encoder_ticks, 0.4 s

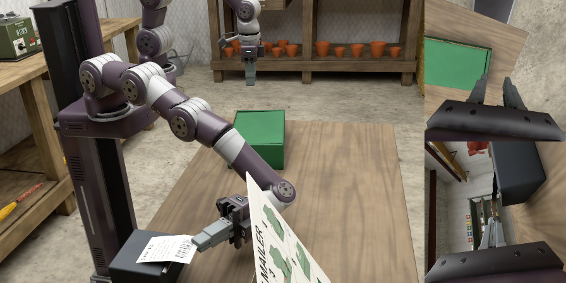R joints 23 90 12 25 97 -100 -141, 433 -584 94, -57 -82 1, 0 -1 -100, 0. L joints -9 11 18 107 0 43 14, 409 129 178, 0 0 -100, -9 100 0, 36. Torso joints 676. Base. Camera 665 -1202 640, -26 85 -45, 96 25 -8
2309,3073,2190,2333,3151,911,440,0,1941,2179,2256,3265,2054,2540,2211,36,676,0,0,2048

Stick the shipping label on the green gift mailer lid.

2290,2974,2217,2387,3158,892,425,0,1941,2178,2256,3266,2053,2539,2211,36,676,0,0,2048
